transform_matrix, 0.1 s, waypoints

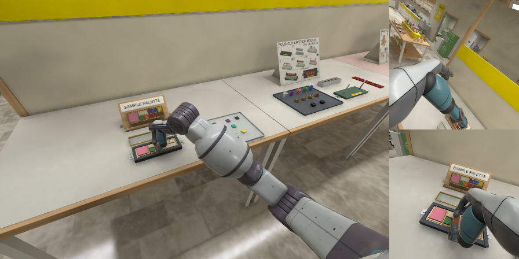R 749 -79 34, 0 33 -94, 100 0 0, 6, tips 24 38 133, 27 74 136, 9 55 79. L 620 100 580, 76 -48 -44, -53 -85 0, 119, tips 21 14 152, 30 -130 154, 6 -130 154. Head -23 40. Camera 210 -33 565, 70 -30 -65, -39 -92 0
right matrix: 0.000 1.000 0.000 0.749 0.944 0.000 0.329 -0.079 0.329 0.000 -0.944 0.034; gripper: 0.006; thumb: 0.024 0.038 0.133; index: 0.027 0.074 0.136; middle: 0.009 0.055 0.079
left matrix: 0.370 -0.530 0.763 0.620 -0.229 -0.848 -0.478 0.100 0.900 0.002 -0.435 0.580; gripper: 0.119; thumb: 0.021 0.014 0.152; index: 0.030 -0.130 0.154; middle: 0.006 -0.130 0.154
head: -0.397 0.701

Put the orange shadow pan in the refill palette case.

right matrix: 0.024 1.000 0.008 0.750 0.944 -0.025 0.329 -0.078 0.329 0.000 -0.944 0.029; gripper: 0.000; thumb: 0.025 0.044 0.131; index: 0.028 0.068 0.133
left matrix: 0.363 -0.542 0.758 0.621 -0.233 -0.840 -0.489 0.100 0.902 0.001 -0.432 0.581; thumb: 0.021 0.013 0.152
head: -0.407 0.700
